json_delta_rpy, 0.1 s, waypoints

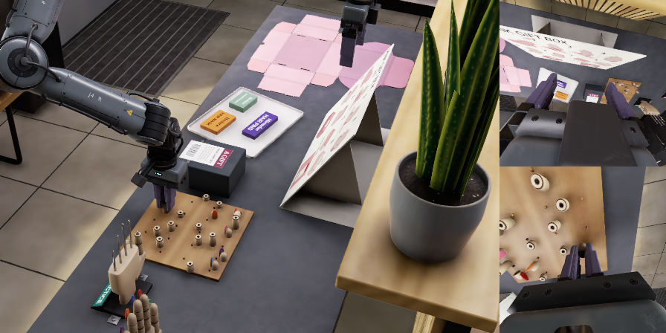R 236 -339 40, 0 1 -100, -100 0 0, 14. L 575 -54 377, 0 0 -100, 0 -100 0, 94. Base. Camera 821 -1441 1163, -25 73 -63, 94 35 3

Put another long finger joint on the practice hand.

{"right": {"position": {"x": 0.0, "y": 0.0, "z": 2.0}, "rotation": {"roll": -0.8, "pitch": -0.1, "yaw": 0.1}, "grip": 0.00}, "base": {"forward": -0.1, "left": -0.6, "turn_left": 0.0}}
